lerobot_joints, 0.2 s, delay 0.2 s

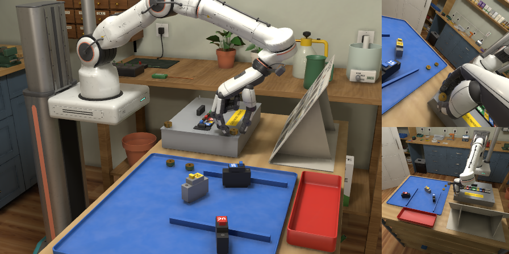R joints 8 53 58 -62 128 110, 637 -165 97, 0 -1 -100, -95 -30 0, 29, tips 22 41 177, 34 91 178, 9 92 178, -14 58 87, -31 56 80. Torso joints 578. Base. Camera 953 -1416 599, -32 88 -36, 94 34 -2
{"j1.pos": 8.3, "j2.pos": 52.8, "j3.pos": 58.3, "j4.pos": -62.0, "j5.pos": 128.1, "j6.pos": 110.1, "grip.pos": 22, "thumb_x.pos": 21.7, "thumb_y.pos": 40.8, "thumb_z.pos": 177.0, "index_x.pos": 33.9, "index_y.pos": 91.3, "index_z.pos": 178.0, "middle_x.pos": 9.0, "middle_y.pos": 91.6, "middle_z.pos": 178.1, "ring_x.pos": -13.9, "ring_y.pos": 58.0, "ring_z.pos": 87.3, "little_x.pos": -31.0, "little_y.pos": 55.8, "little_z.pos": 80.2, "t1.pos": 577.8, "forward.pos": 0.0, "left.pos": 0.0, "turn_left.pos": 0.0}

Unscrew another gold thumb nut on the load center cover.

{"j1.pos": 12.5, "j2.pos": 59.1, "j3.pos": 47.3, "j4.pos": -60.4, "j5.pos": 142.9, "j6.pos": 117.0, "grip.pos": 12, "thumb_x.pos": 21.3, "thumb_y.pos": 48.6, "thumb_z.pos": 177.0, "index_x.pos": 33.9, "index_y.pos": 84.9, "index_z.pos": 178.1, "middle_x.pos": 9.0, "middle_y.pos": 84.2, "middle_z.pos": 178.1, "ring_x.pos": -13.9, "ring_y.pos": 57.0, "ring_z.pos": 93.8, "little_x.pos": -30.2, "little_y.pos": 55.4, "little_z.pos": 84.6, "t1.pos": 577.8, "forward.pos": 0.0, "left.pos": 0.0, "turn_left.pos": 0.0}
